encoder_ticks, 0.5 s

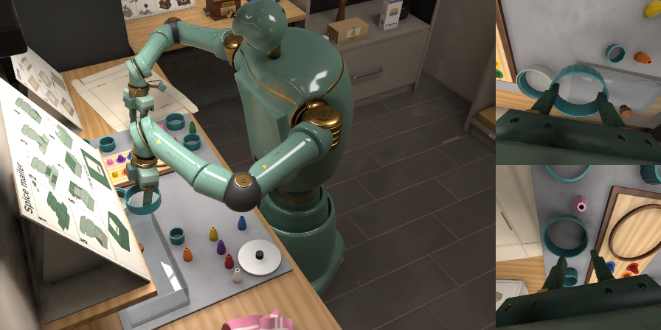R joints 89 70 -78 123 109 -98 63, 474 -299 79, 20 7 -98, -34 94 0, 45. L joints 101 26 -80 93 117 -116 102, 574 105 142, 20 0 -98, 4 100 1, 69. Torso joints 227. Base. Camera 729 1056 1084, -33 -66 -67, -89 45 0
3057,2840,1165,3443,3283,934,2765,45,3200,2348,1138,3108,3381,726,3209,69,227,0,0,2048

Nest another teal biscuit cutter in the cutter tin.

3040,2892,1170,3462,3279,952,2725,45,3156,2105,1158,2782,3260,795,3021,71,227,0,0,2048
